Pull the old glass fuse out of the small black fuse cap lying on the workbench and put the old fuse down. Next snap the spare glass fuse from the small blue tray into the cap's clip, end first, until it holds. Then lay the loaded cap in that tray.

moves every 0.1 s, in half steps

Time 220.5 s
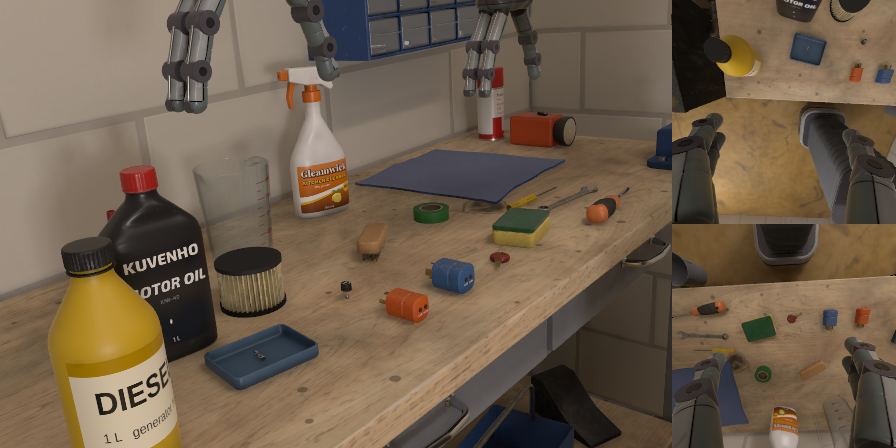C518 R559535495500600500432500427126t500425646i512574647m488574647e653491515 L488517392500600500568500574126t500575645i512426647m488426647e535485315

R504498499 L504496499
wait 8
R500500500500500502500 L505496503t500499500i500501500m500501500
R482512491501496506500t500506500i500494500m500494500 L513490516t500494500i500506500m500506500
R460528481500492512500t500512500i500489500m500489500 L520484533498504502500t500488500i500512500m500512500e489496528
R438546473501488516500t500511500i500489500m500489500 L526494550494516503500t500489500i500512500m500512500
R423556469502486520500t500509499i500490499m500490499 L525510560491528504500t500490500i500511500m500511500
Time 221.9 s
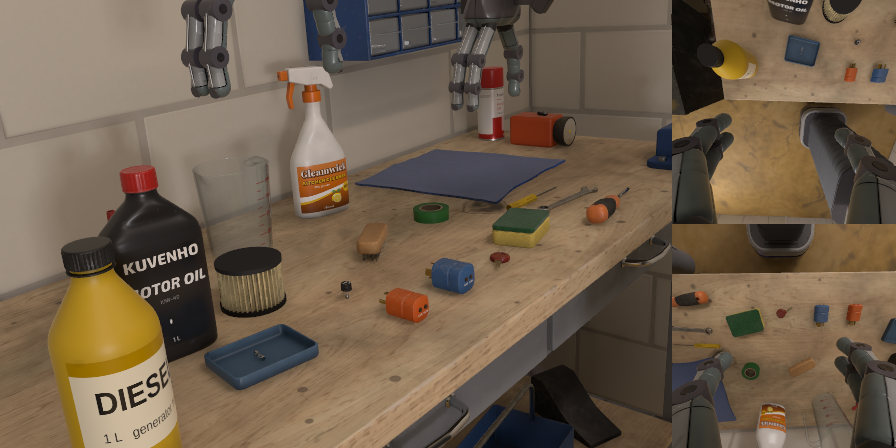C518 R551541492493600500436496423111t500435646i512563647m488563647e649494514 L491515398499600498571502570110t500564646i512437647m488437647e534484320

R414564461500484524500t500507500i500489500m500489500e449536477 L524520567489536504500t500493500i500511500m500511500
R412564461501484526500t500506500i500489500m500489500e451536475 L522526563489538504500t500495500i500511500m500511500
R409566460501484526500t500506500i500488500m500488500e450542471 L521528561489538504500t500495500i500511500m500511500
R411566459501484526500t500506500i500489500m500489500e449548469 L521528557489536504500t500494499i500511497m500511497
R411566459503484526500t500507500i500489500m500489500e451550464 L519528560491538504500t500492500i500511493m500511493
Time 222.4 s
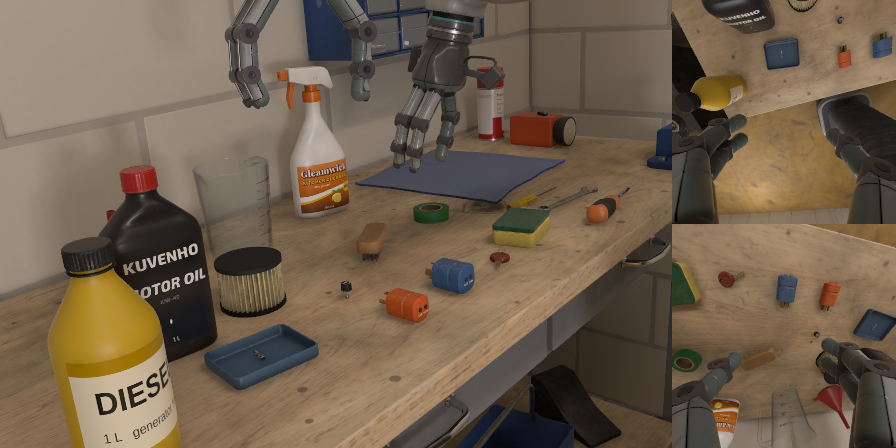C518 R526558482473596498450485415084t500445646i512547647m488547647e636504507 L496523415493599489590511543084t500555646i512453646m488453646e532479334

R414562463503484526500t500508500i500488500m500488500e452550462 L519528560491538504500t500491499i500512487m500512487
R420558466500486524500t500509500i500488500m500488500e456548461 L518528556489536504500t500491498i500512487m500512487
R429550470500488522500t500509500i500488500m500488500 L518526552489534504500t500491494i500511491m500511491
R440542474501490518500t500509500i500488500m500488500 L517522546491530504500t500491491i500511496m500511496
R451534478501490516500t500509500i500488500m500488500 L515518540494524503500t500490487i500509498m500509498
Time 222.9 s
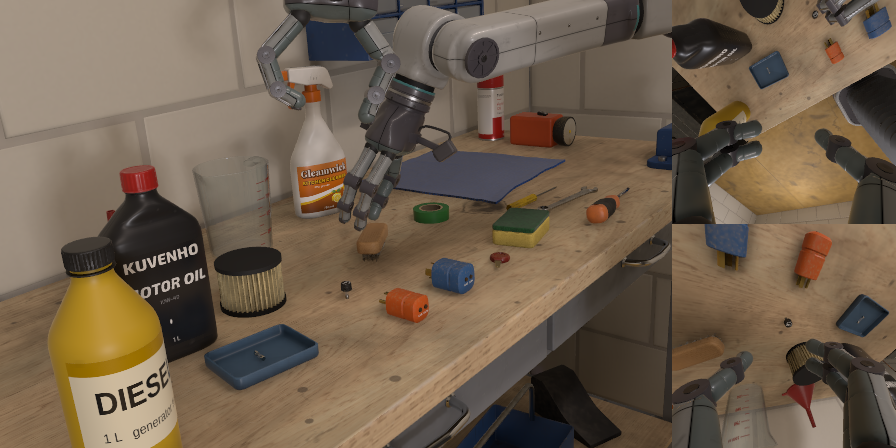C518 R505573473456590495464477410055t500458646i512530647m488530647e626515498 L499530428486597482598516511051t500540640i512472631m488472631e531478347

R460530481501492514500t500512500i500494500m500494500 L514514532494520503500t500489489i500511499m500511499
R471522487502494510500t500512500i500494500m500494500 L511510524494516503500t500491493i500511499m500511499
R484510493t500512500 L509504515498510502500t500493498i500505500m500505500
R498500498t500505499i500496499m500496499 L505498505500504500500t500495500i500505500m500505500
Rt500518494i500485495m500485495 Lt500495500i500502500m500502500
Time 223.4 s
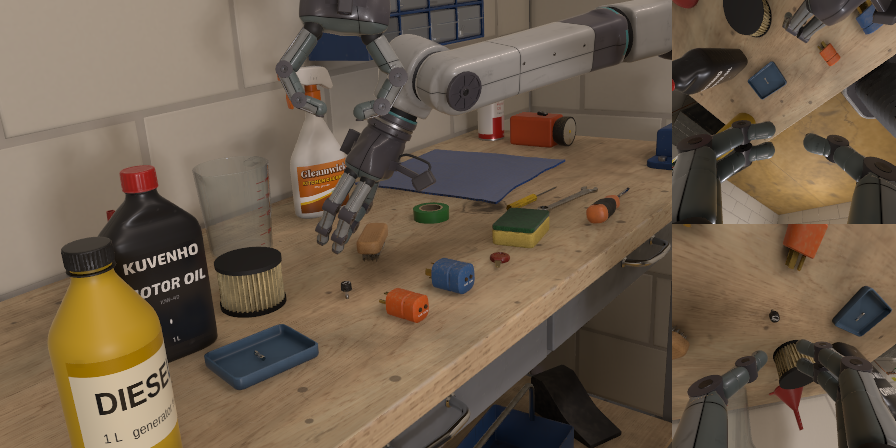C518 R498579470451587494469476408030t500474646i512521647m488521647e622520493 L501533434482597481598518499026t500527630i512484630m488484630e531478353

Rt500505500i500499500m500499500 Lt500493500
Rt500509498i500494499m500494499 Lt500493500
Rt500496502i500506502m500506502 Lt500494500
R506496501i500505501m500505501 L504496499t500494500
R508494501 L506494499t500499499i500501500m500501500
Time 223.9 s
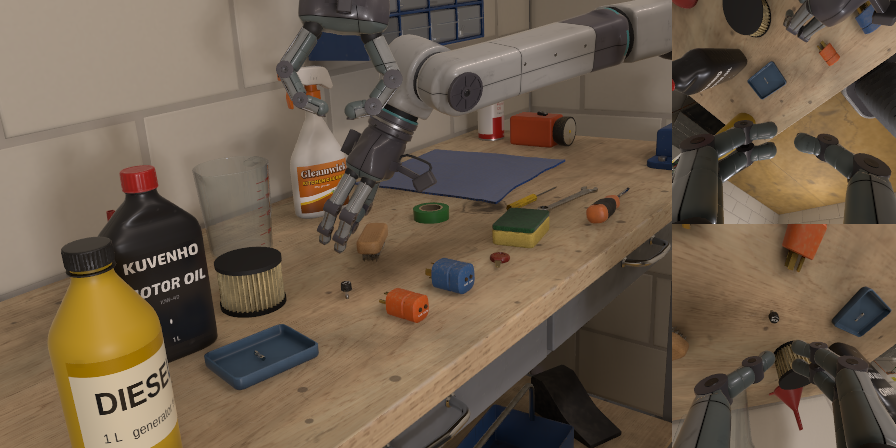C518 R498579470451587494469476408017t500482644i512516646m488516646e622520493 L501533434482597481598518499016t500519630i512485630m488485630e531478353

R506492501500500502500 Lt500496497i500505498m500505498
R504494499 Lt500500499i500500501m500500501
Lt500496499i500502499m500502499
Lt500499502i500498501m500498501
R504504501
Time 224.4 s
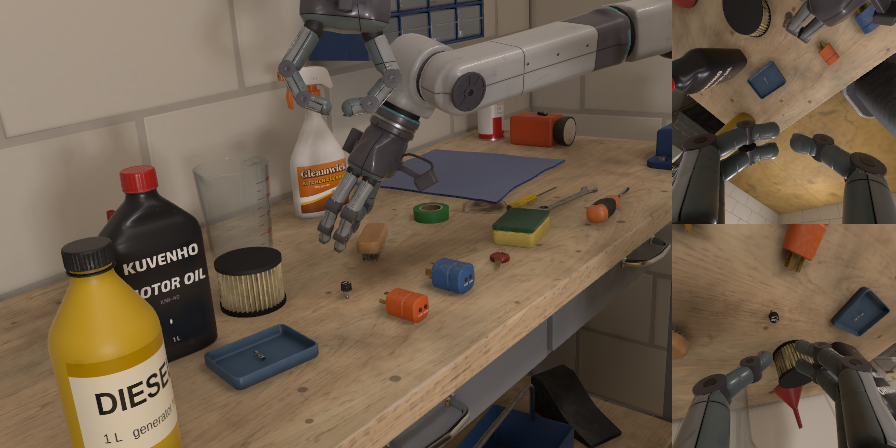C518 R498578470450586494470476408024t500479645i512520646m488520646e623520494 L501533434482597481598518499010t500514629i512487630m488487630e531477353

R506520499 Lt500501501
R506536497
R505544495498500500500e494522489
R504544497e492520487
R504538499500500500500
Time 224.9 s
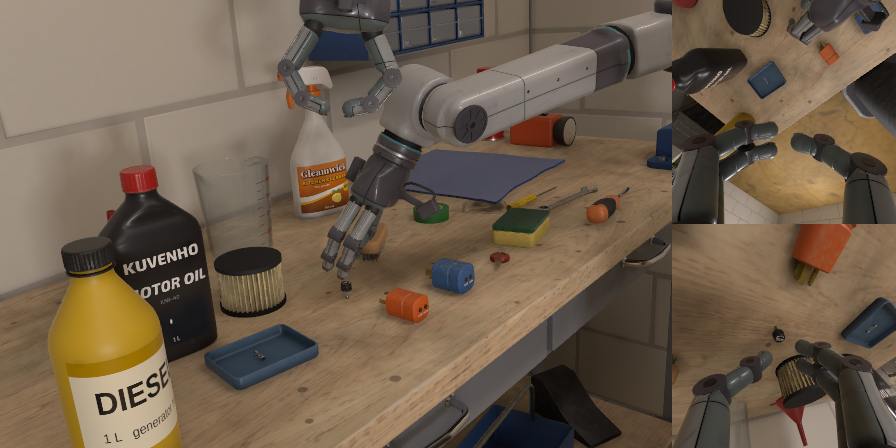C518 R499588470450586493470475408024t500479645i512520646m488520646e622524493 L501533434482597481598518499012t500515629i512486631m488486631e531477353

R506532497
R504522499
R504514501
R504504501
hold
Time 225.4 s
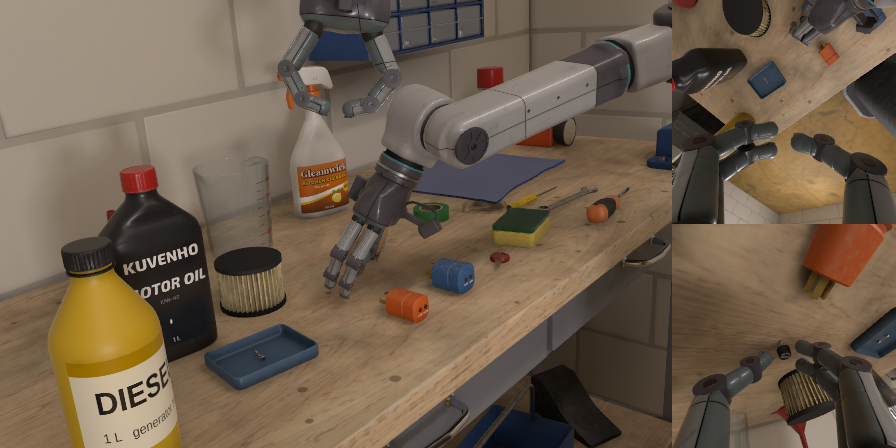C518 R499594469450587493470476408024t500479645i512520646m488520646e622527492 L501533434482597481598518499012t500515629i512486631m488486631e531477353

R504496499
hold
Rt500503500i500496500m500496500
R502496500t500504500
Ri500496500m500496500
Rt500504500i500495500m500495500
Rt500504500
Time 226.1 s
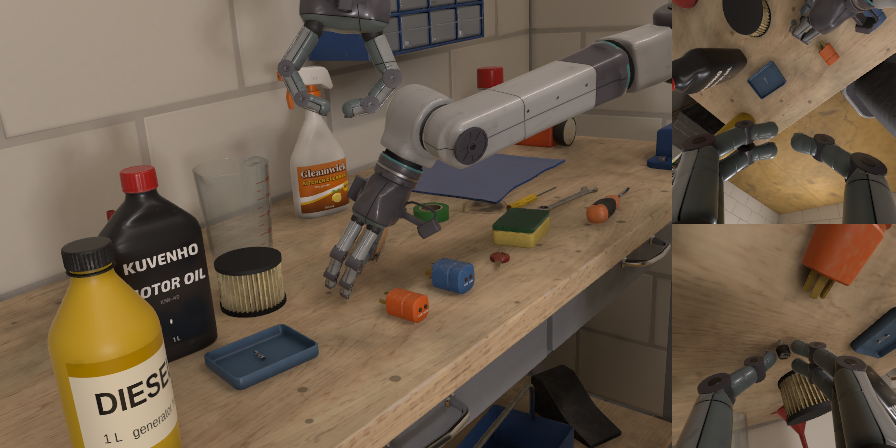C518 R499594469450587493470476408014t500484645i512515646m488515646e622527492 L501533434482597481598518499012t500515629i512486631m488486631e531477353

Ri500495500m500495500
Rt500504500i500495500m500495500
Rt500499500i500501500m500495500
Ri500501500m500495500
Rm500495500
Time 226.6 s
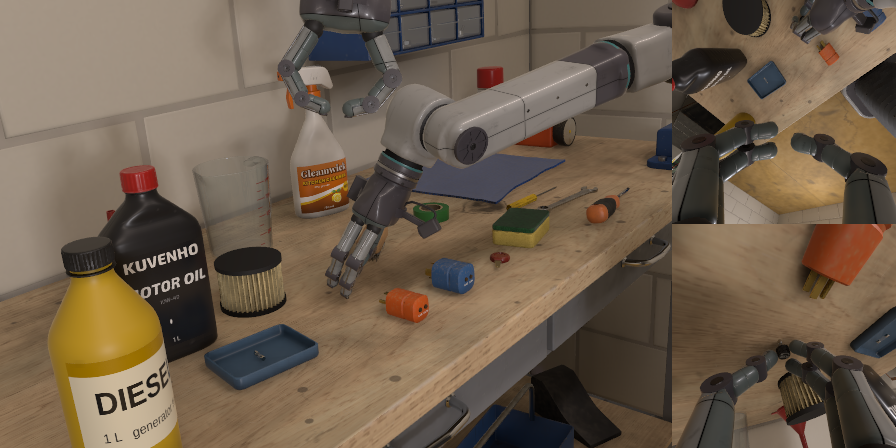C518 R499594469450587493470476408009t500484645i512514647m488508647e622527492 L501533434482597481598518499012t500515629i512486631m488486631e531477353

Rt500501500i500498500m500499500
Rt500506498i500494498m500497498
Rt500511496i500491497m500494497
Rt500513495i500489496m500492496
Rt500510496
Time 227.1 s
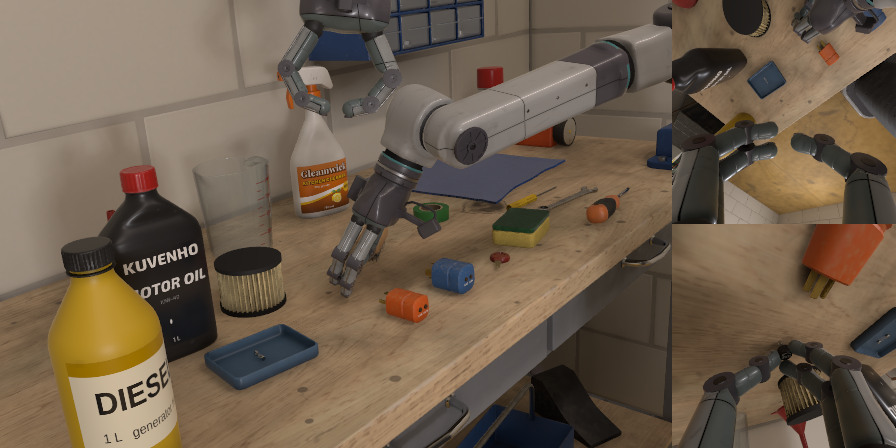C518 R499594469450587493470476408000t500489644i512513647m488501643e622527492 L501533434482597481598518499012t500515629i512486631m488486631e531477353

R504488499t500513494i500484494m500493497
R504466499t500519490i500479490m500490495
R509446502494502503500i500478490
R519434505479506508500t500519490i500477489m500491495
R532436506466508514500e544496561
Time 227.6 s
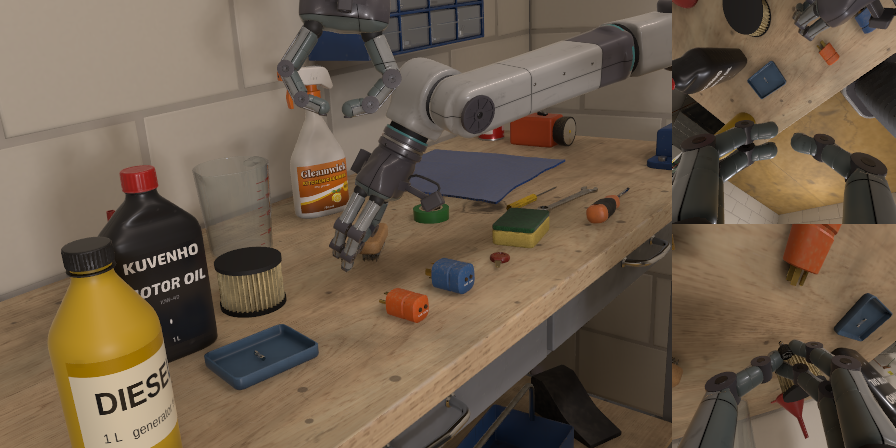C518 R500583470447584487468466411000t500491643i512513647m488497642e625524496 L501533434482597481598518499012t500515629i512486631m488486631e531477353

R538442507459508518500e559508568
R540454507453510521500e565524565 L509498504
R540462505451510521500 L516500509
R539466503453510521500 L526500518
R538466505453510521500i500476488 L535502526
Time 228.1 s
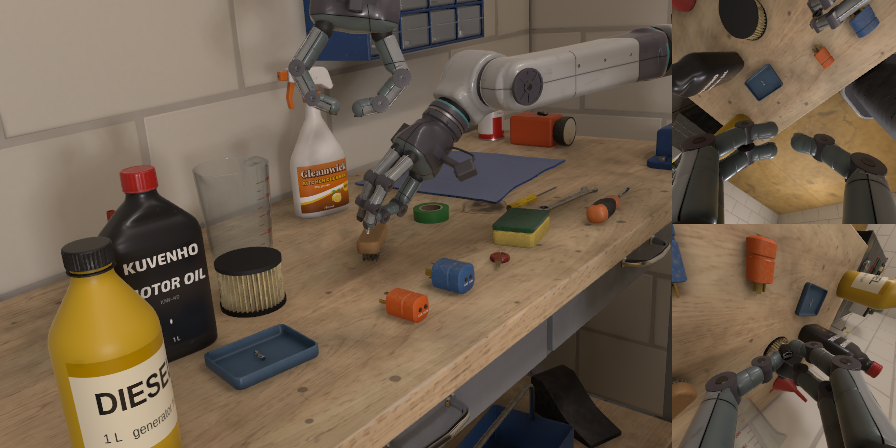C518 R509573470432565464470432433000t500491643i512513647m488497642e643530513 L503533436482597481598518499012t500515629i512486631m488486631e531477354

R538466505453510521500 L545504532
R540468505453510521500 L552506537e509492539
R540468505453510521500e561546521 L556504540
R539470503453510521500 L559504544
R539466501453510521500 L559506544
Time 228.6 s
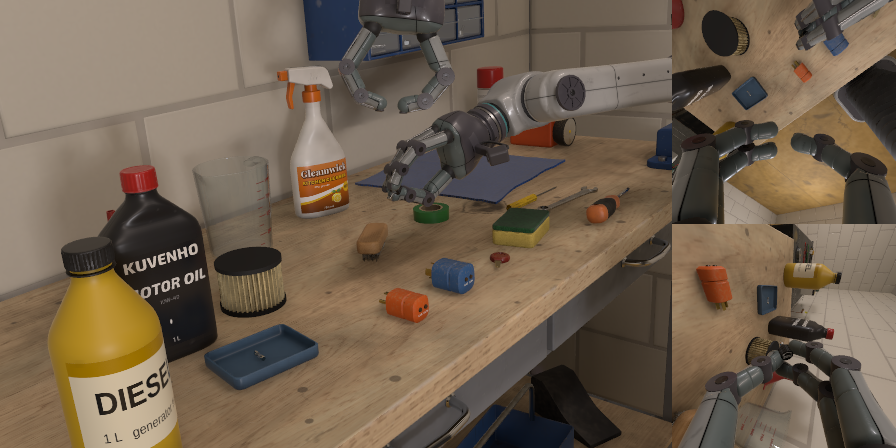C518 R519563472418529450482405475000t500491643i512513647m488497642e660542520 L518536447482596481598518499012t500515629i512486631m488486631e533475363

R539470501453510521500 L557508542
R537468501453510523500 L552508539
R536468497455510521500 L545508536
R536468497455510521500t500517491i500475487 L543506533
R536466495455510521500 L536506530
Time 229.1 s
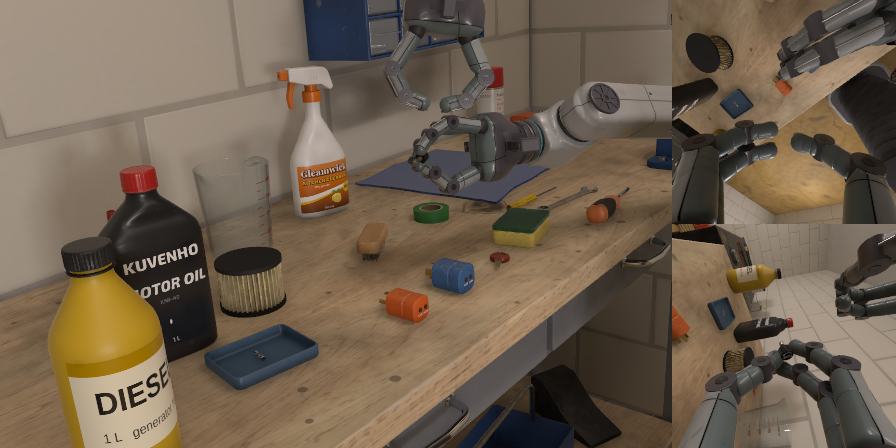C518 R527555473412495453498401513000t500491643i512513647m488497642e673559518 L529538457482596481598518499012t500515629i512486631m488486631e536475374

R536468495453510521500 L531508527
R536466495453512521500 L527508524e512500532
R535468500455512521500 L522504520
R530468498461510519500 L517502517
R524478498470506514500 L514504512
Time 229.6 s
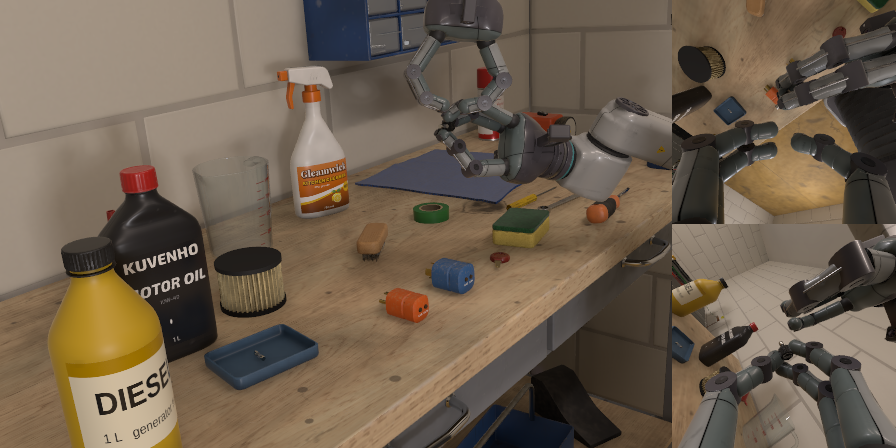C518 R536547473412462472519417552000t500491643i512513647m488497642e682586496 L536540464482596481598518499012t500515629i512486631m488486631e538475381

R512488498483504509500
R504494499
hold
hold
hold
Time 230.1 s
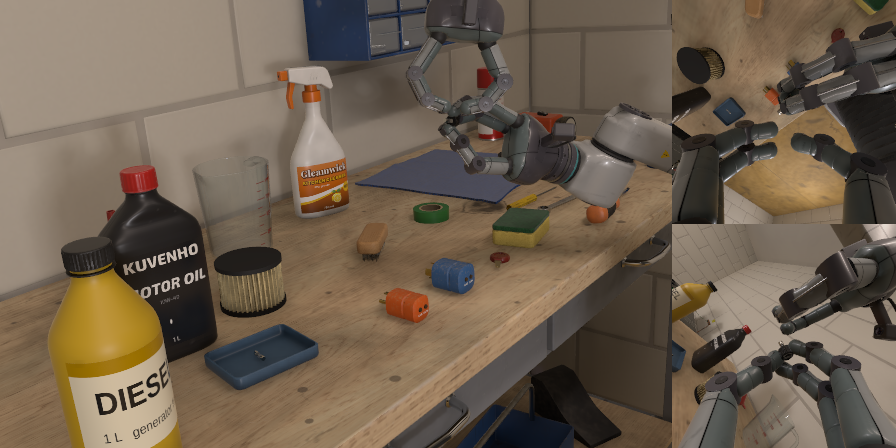C518 R537546474413458475522420556000t500491643i512513647m488497642e682592488 L536541464482597481598518499012t500515629i512486631m488486631e539475381

hold
hold
hold
R499498496 L499496496
Rt500516492i500474486
